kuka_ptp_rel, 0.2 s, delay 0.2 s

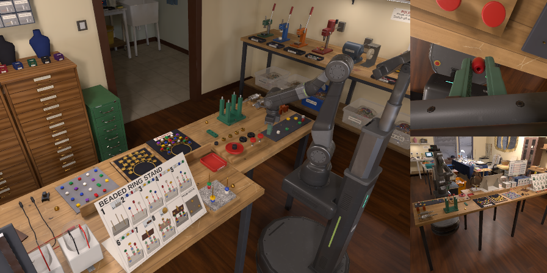R joints -18 9 113 -1 58 -6, 363 26 123, 0 -1 -100, 40 -92 1, 17. Torso joints 407. Base. Camera -469 1263 1065, 61 -55 -56, -66 -75 1

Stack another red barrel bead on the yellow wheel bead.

PTP_REL {A1 -9.81, A2 0.53, A3 -2.12, A4 0.01, A5 1.57, A6 9.81}
GRIP(12.7)
